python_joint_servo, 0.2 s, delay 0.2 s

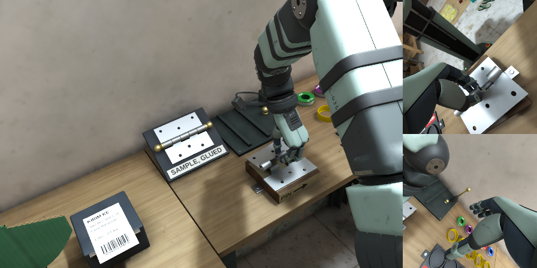R joints 152 17 62 118 61 -12 8, 449 -64 257, 0 0 -100, 100 0 0, 81, tips 13 -10 103, 18 89 104, 3 90 105, -11 90 102. L joints 135 -13 10 95 -17 -58 -146, 438 80 71, 25 3 -97, 96 8 26, 9, tips 12 -27 104, 19 -49 105, 5 -49 105, -8 -37 47. Torso joints 686. Base. Camera -7 477 646, 69 -32 -65, -50 -86 -10
right.servo_j([2.660, 0.303, 1.074, 2.067, 1.065, -0.208, 0.140])
right.gripper.move(0.081)
right.move_thumb(0.013, -0.010, 0.103)
right.move_index(0.018, 0.089, 0.104)
right.move_middle(0.003, 0.090, 0.105)
right.move_ring(-0.011, 0.090, 0.102)
left.servo_j([2.348, -0.225, 0.175, 1.656, -0.301, -1.011, -2.554])
left.gripper.move(0.009)
left.move_thumb(0.012, -0.027, 0.104)
left.move_index(0.019, -0.049, 0.105)
left.move_middle(0.005, -0.049, 0.105)
left.move_ring(-0.008, -0.037, 0.047)
torso.move(0.686)
base.move(0.000, 0.000, 0.000)

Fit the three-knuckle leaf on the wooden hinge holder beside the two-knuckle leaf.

right.servo_j([2.660, 0.304, 1.074, 2.068, 1.065, -0.208, 0.141])
left.servo_j([2.352, -0.229, 0.202, 1.674, -0.223, -1.002, -2.669])
left.gripper.move(0.000)
left.move_thumb(0.014, -0.050, 0.095)
left.move_index(0.017, -0.037, 0.101)
left.move_middle(0.004, -0.040, 0.100)
